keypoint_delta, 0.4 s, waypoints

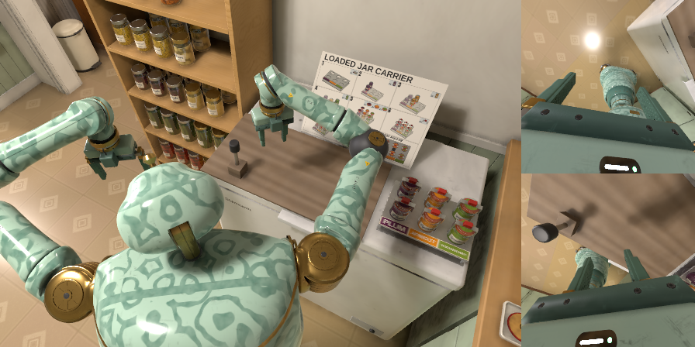R 7 762 696, 1 100 0, 96 -1 27, 56. L -398 720 552, 0 100 0, 99 0 10, 110. Base. Camera 968, -3 80 60, 100 4 0

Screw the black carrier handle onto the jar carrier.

R375515529508499482491500520 L500500500500500499500500499 B500500500
